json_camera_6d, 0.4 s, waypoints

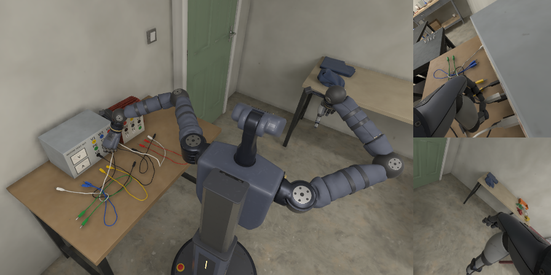R 521 -87 1189, -7 73 68, 49 -57 66, 96, tips 15 -12 123, 21 106 124, 4 106 125, -13 107 122, -28 104 102. L -516 63 1386, -13 53 84, 44 -73 52, 0, tips 18 -35 106, 19 -49 108, 7 -45 63, -10 -43 56, -22 -42 51. Base. Camera 1107, 7 -73 -68
{"right": {"position": [0.521, -0.087, 1.189], "rotation": [-0.868, -0.378, 0.321, 0.491, -0.568, 0.660], "gripper": 0.096, "thumb": [0.015, -0.012, 0.123], "index": [0.021, 0.106, 0.124], "middle": [0.004, 0.106, 0.125], "ring": [-0.013, 0.107, 0.122], "little": [-0.028, 0.104, 0.102]}, "left": {"position": [-0.516, 0.063, 1.386], "rotation": [-0.889, -0.437, 0.137, 0.440, -0.730, 0.523], "gripper": 0.000, "thumb": [0.018, -0.035, 0.106], "index": [0.019, -0.049, 0.108], "middle": [0.007, -0.045, 0.063], "ring": [-0.010, -0.043, 0.056], "little": [-0.022, -0.042, 0.051]}, "base": [0.000, 0.000, 0.000]}

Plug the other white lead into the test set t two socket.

{"right": {"position": [0.521, -0.087, 1.189], "rotation": [-0.869, -0.377, 0.321, 0.491, -0.569, 0.660], "gripper": 0.096, "thumb": [0.015, -0.012, 0.123], "index": [0.021, 0.106, 0.124], "middle": [0.004, 0.106, 0.125], "ring": [-0.013, 0.107, 0.122], "little": [-0.028, 0.104, 0.102]}, "left": {"position": [-0.518, 0.061, 1.387], "rotation": [-0.889, -0.438, 0.136, 0.440, -0.730, 0.523], "gripper": 0.000, "thumb": [0.019, -0.043, 0.102], "index": [0.021, -0.041, 0.101], "middle": [0.007, -0.045, 0.063], "ring": [-0.010, -0.043, 0.056], "little": [-0.022, -0.042, 0.051]}, "base": [0.000, 0.000, 0.000]}
